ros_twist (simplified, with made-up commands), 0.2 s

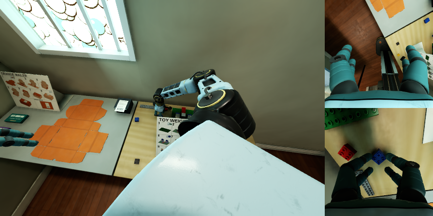R 405 -423 830, 0 0 -100, -29 96 0, 27, tips 19 -22 131, 19 22 131, -19 22 131, -19 -22 131. L 458 152 1266, 0 0 -100, 0 -100 0, 112, tips 19 66 131, 19 -66 131, -19 -66 131, -19 66 131. Base. Head -52 54. Camera 99 -59 1563, 36 -46 -81, -79 -62 0

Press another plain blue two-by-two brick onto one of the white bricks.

right_twist: {linear: {x: -0.002, y: 0.000, z: -0.072}, angular: {x: 0.00, y: 0.00, z: -0.02}}
right_gripper: {position: 0.028}
right_thumb: {thumb_x: 0.000, thumb_y: 0.000, thumb_z: 0.000}
right_index: {index_x: 0.000, index_y: 0.000, index_z: 0.000}
right_middle: {middle_x: 0.000, middle_y: 0.000, middle_z: 0.000}
right_ring: {ring_x: 0.000, ring_y: 0.000, ring_z: 0.000}
left_twist: {linear: {x: 0.000, y: 0.000, z: 0.000}, angular: {x: 0.00, y: 0.00, z: 0.00}}
left_gripper: {position: 0.112}
left_thumb: {thumb_x: 0.000, thumb_y: 0.000, thumb_z: 0.000}
left_index: {index_x: 0.000, index_y: 0.000, index_z: 0.000}
left_middle: {middle_x: 0.000, middle_y: 0.000, middle_z: 0.000}
left_ring: {ring_x: 0.000, ring_y: 0.000, ring_z: 0.000}
cmd_vel: {linear: {x: 0.000, y: 0.000}, angular: {z: 0.00}}
head: {pan: 0.00, tilt: 0.00}
